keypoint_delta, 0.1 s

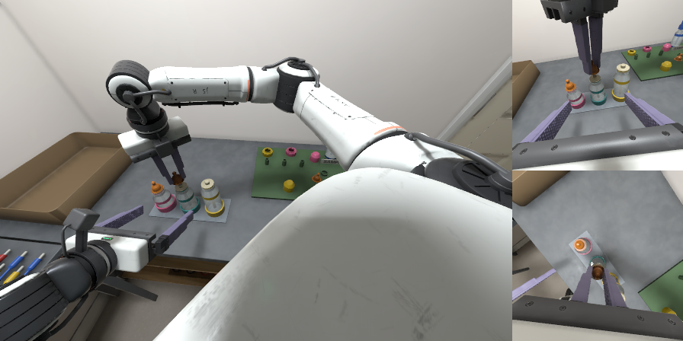R -231 362 333, -8 99 10, 77 0 63, 25. L -240 395 230, 10 57 81, 99 0 -12, 128. Base. Head -47 45. Camera 527, 0 71 70, 100 0 0

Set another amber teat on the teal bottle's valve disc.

R501513500504499503496499497 B500500500 E501500
